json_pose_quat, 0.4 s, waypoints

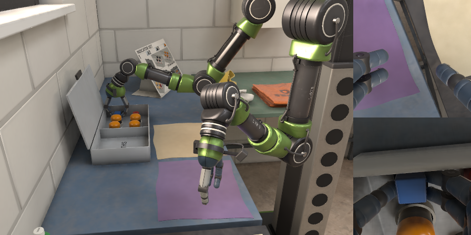R 682 -314 38, 0 1 -100, -100 -2 0, 25, tips 0 -22 145, 12 20 146, -12 20 146. L 376 398 119, 0 0 -100, 43 90 0, 52, tips 0 35 146, 12 -34 146, -12 -34 146. Base. Camera 502 1003 594, -7 -91 -41, -100 8 -1
{"right": {"position": [0.682, -0.314, 0.038], "rotation": [0.003, -0.714, 0.700, 0.003], "gripper": 0.025, "thumb": [0.000, -0.022, 0.145], "index": [0.012, 0.020, 0.146], "middle": [-0.012, 0.020, 0.146]}, "left": {"position": [0.376, 0.398, 0.119], "rotation": [0.001, 0.222, 0.975, 0.002], "gripper": 0.052, "thumb": [0.000, 0.035, 0.146], "index": [0.012, -0.034, 0.146], "middle": [-0.012, -0.034, 0.146]}, "base": [0.000, 0.000, 0.000]}

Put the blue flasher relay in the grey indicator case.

{"right": {"rotation": [-0.001, -0.717, 0.697, 0.002], "gripper": 0.031, "thumb": [0.000, -0.026, 0.146], "index": [0.012, 0.024, 0.146], "middle": [-0.012, 0.024, 0.146]}, "left": {"position": [0.377, 0.398, 0.119], "gripper": 0.053}}
